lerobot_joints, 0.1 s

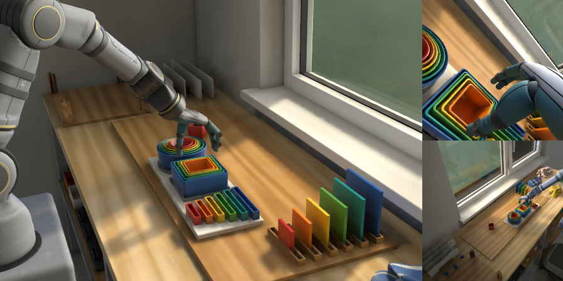R joints -15 23 15 109 -60 28 80, 510 191 124, 2 0 -100, 100 -5 2, 71, tips 13 -2 105, 18 82 105, 4 81 105. Torso joints 536. Base. Camera 119 -923 651, 33 86 -39, 93 -37 -4
{"j1.pos": -15.2, "j2.pos": 22.5, "j3.pos": 14.9, "j4.pos": 108.8, "j5.pos": -60.2, "j6.pos": 27.5, "j7.pos": 79.7, "grip.pos": 89, "thumb_x.pos": 13.1, "thumb_y.pos": -2.5, "thumb_z.pos": 104.7, "index_x.pos": 17.7, "index_y.pos": 81.7, "index_z.pos": 105.4, "middle_x.pos": 3.6, "middle_y.pos": 81.4, "middle_z.pos": 105.1, "t1.pos": 536.3, "forward.pos": 0.0, "left.pos": 0.0, "turn_left.pos": 0.0}

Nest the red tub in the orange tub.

{"j1.pos": -15.4, "j2.pos": 22.7, "j3.pos": 14.9, "j4.pos": 108.7, "j5.pos": -60.3, "j6.pos": 27.7, "j7.pos": 79.9, "grip.pos": 88, "thumb_x.pos": 13.2, "thumb_y.pos": -1.8, "thumb_z.pos": 104.7, "index_x.pos": 17.6, "index_y.pos": 81.7, "index_z.pos": 105.4, "middle_x.pos": 3.7, "middle_y.pos": 81.7, "middle_z.pos": 105.1, "t1.pos": 536.3, "forward.pos": 0.0, "left.pos": 8.1, "turn_left.pos": 0.0}
